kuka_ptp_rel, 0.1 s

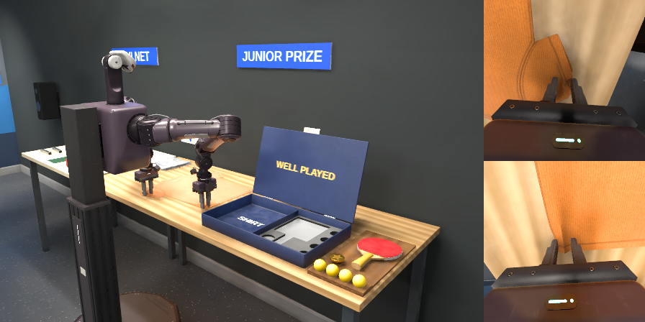R joints 97 52 -122 124 -65 -12 68, 346 -208 814, 0 -1 -100, 100 1 0, 25. L joints 96 35 -126 136 -63 -19 95, 258 134 814, 0 0 -100, -100 0 0, 26. Torso joints 707. Base. Camera -780 -1523 1500, 70 67 -27, 69 -72 -1

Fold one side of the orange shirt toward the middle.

R: PTP_REL {A1 0.13, A2 0.02, A3 0.09, A4 0.07, A5 -0.15, A6 0.13, A7 0.08}
R: GRIP(19.3)
L: PTP_REL {A1 0.02, A2 0.03, A3 0.04, A4 -0.12, A5 0.01, A6 0.09, A7 -0.13}
L: GRIP(20.0)
